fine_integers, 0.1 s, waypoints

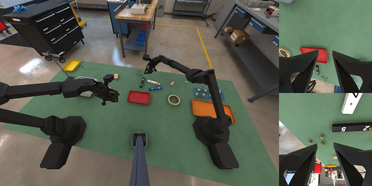R 563 -52 921, 17 56 -81, -96 27 -2, 36. L 213 155 996, 15 -32 -94, 29 92 -26, 30. Head 0 55. Camera -88 0 1508, 57 0 -82, 0 -100 0
56333,-5218,92054,-15730,20546,4886,3559,21279,15477,99642,4016,28840,-4383,2961,2,9600

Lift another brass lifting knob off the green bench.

57892,-3057,90776,-14715,20515,5324,3564,21330,15385,99615,4198,28784,-4380,2951,-51,9579
